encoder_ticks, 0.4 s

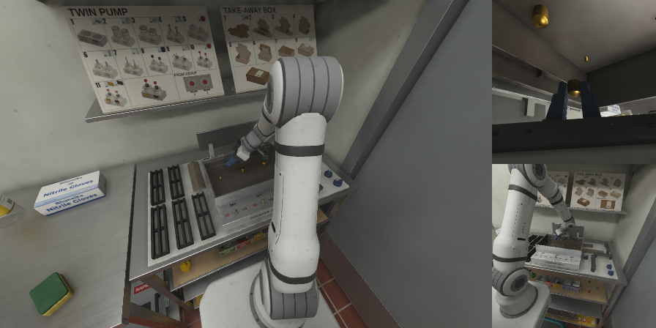R joints 17 20 117 55 52 -118, 556 -6 1027, 29 58 -76, -89 46 2, 17. Torso joints 505. Base. Camera 1 121 1542, 68 -25 -68, -35 -94 0
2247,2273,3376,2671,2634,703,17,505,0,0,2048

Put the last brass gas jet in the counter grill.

2183,2287,3432,2757,2555,644,0,506,0,0,2048
